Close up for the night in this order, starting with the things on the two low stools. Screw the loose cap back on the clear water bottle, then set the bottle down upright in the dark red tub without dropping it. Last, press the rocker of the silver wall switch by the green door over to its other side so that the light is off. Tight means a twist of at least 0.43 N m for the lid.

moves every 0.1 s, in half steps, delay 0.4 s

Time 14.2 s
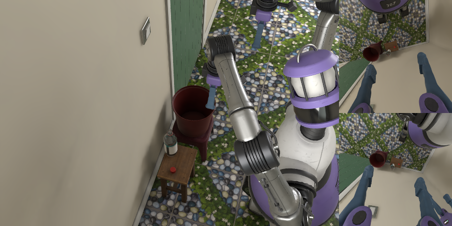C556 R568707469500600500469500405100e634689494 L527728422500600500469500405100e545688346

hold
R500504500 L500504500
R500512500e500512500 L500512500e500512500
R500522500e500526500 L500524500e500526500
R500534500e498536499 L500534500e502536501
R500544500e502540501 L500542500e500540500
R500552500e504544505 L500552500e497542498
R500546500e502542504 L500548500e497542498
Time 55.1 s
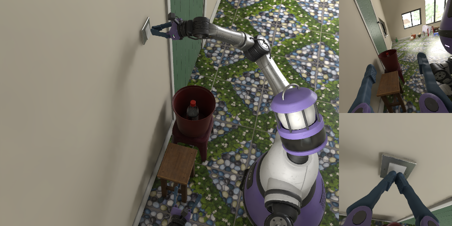C556 R470743520409530529530500595000e584772519 L505873392534500594594500466099e514821285

R560480483500500500540
R568480478500500500540
R561482481500500500540
R545486487500498500540e530492508
R522492493501498498534
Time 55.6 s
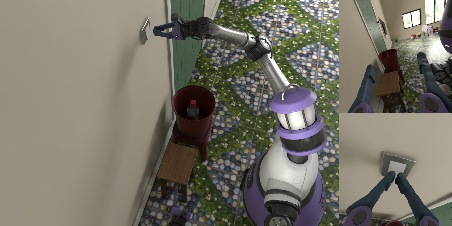C556 R474742519409529529530500595011e587772520 L505873392534500594594500466099e514821285

R507498497
R498502499498500499500
hold
hold
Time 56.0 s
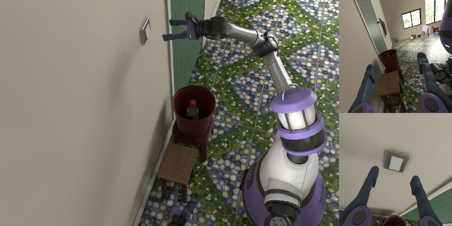C556 R487738515409529528530500596091e596772523 L505873392534500594594500466099e514821285

hold
hold
hold
hold
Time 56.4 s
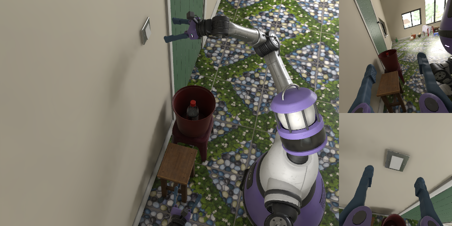C556 R488738514409529528529500596100e596771523 L505873392534500594594500466099e514821285

hold
hold
hold
hold
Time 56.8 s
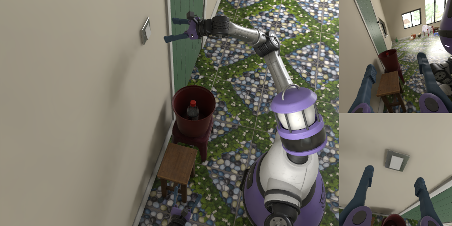C556 R488738514409530528529500596100e596771523 L505873392534500594594500466099e514821285

hold
hold
hold
hold
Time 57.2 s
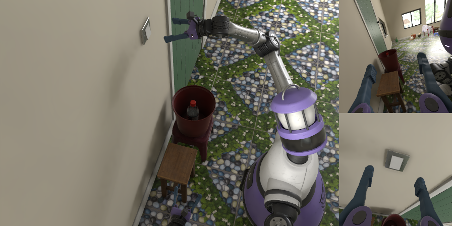C556 R488738514409530528529500596100e596771523 L505873392534500594594500466099e514821285

done
